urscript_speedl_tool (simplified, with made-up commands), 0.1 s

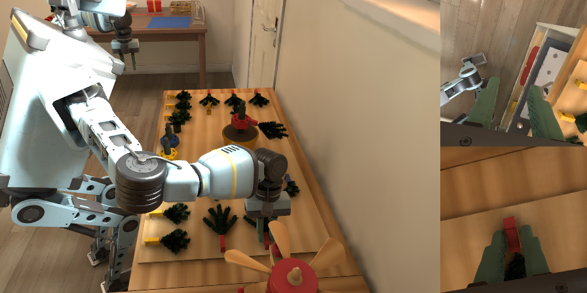R 124 665 475, 2 95 -33, -100 0 -8, 20. L -414 525 1286, -1 100 0, 99 1 16, 34. Base. Camera 700, 0 61 79, 100 0 0

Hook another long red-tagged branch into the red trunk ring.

right: speedl(in_tool([0.000, 0.000, 0.000, 0.00, 0.00, 0.00]), a=5)
right: rq_move(255)
left: speedl(in_tool([0.000, 0.000, 0.000, 0.00, 0.00, 0.00]), a=5)
left: rq_move(177)
set_base([0.000, 0.000, 0.00])
